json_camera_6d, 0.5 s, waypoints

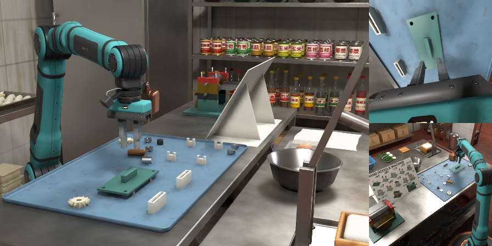R -145 57 1321, 0 97 25, -93 -9 36, 28. Base. Camera 495, 0 -97 -25
{"arm": {"position": [-0.145, 0.057, 1.321], "rotation": [-0.376, 0.235, -0.896, -0.927, -0.094, 0.364], "gripper": 0.028}, "base": [0.000, 0.000, 0.000]}

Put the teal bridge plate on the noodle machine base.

{"arm": {"position": [-0.148, 0.134, 1.325], "rotation": [-0.376, 0.228, -0.898, -0.927, -0.096, 0.364], "gripper": 0.028}, "base": [0.000, 0.000, 0.000]}
